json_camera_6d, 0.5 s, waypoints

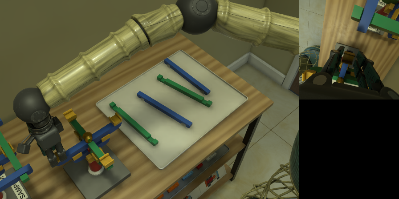R -285 160 1003, 1 63 78, -64 -60 49, 39. Base. Camera 1147, 0 -63 -78
{"arm": {"position": [-0.285, 0.160, 1.003], "rotation": [-0.772, 0.496, -0.397, -0.635, -0.596, 0.492], "gripper": 0.039}, "base": [0.000, 0.000, 0.000]}

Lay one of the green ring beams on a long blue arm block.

{"arm": {"position": [-0.259, 0.113, 0.982], "rotation": [-0.859, 0.400, -0.320, -0.512, -0.665, 0.543], "gripper": 0.039}, "base": [0.000, 0.000, 0.000]}
